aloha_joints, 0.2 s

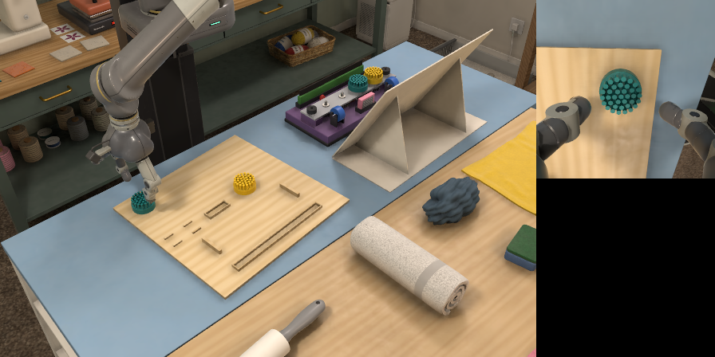R joints -10 68 -68 99 -92 -78 -66, 507 -328 940, -7 -1 -100, -98 -18 7, 69, tips 0 -48 176, 30 125 157, 0 45 178, -30 122 160. Torso joints 848. Base. Camera 1562 -632 1808, -65 41 -64, 56 83 -4
[-0.175, 1.192, -1.181, 1.723, -1.606, -1.368, -1.160, 0.46, 0.000, -0.048, 0.176, 0.030, 0.125, 0.157, 0.000, 0.045, 0.178, -0.030, 0.122, 0.160, 0.848, 0.000, 0.000, 0.000]

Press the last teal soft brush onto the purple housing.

[-0.177, 1.192, -1.182, 1.726, -1.605, -1.365, -1.163, 0.46, 0.000, -0.047, 0.176, 0.030, 0.125, 0.157, 0.000, 0.045, 0.178, -0.030, 0.125, 0.157, 0.847, 0.000, 0.000, 0.000]
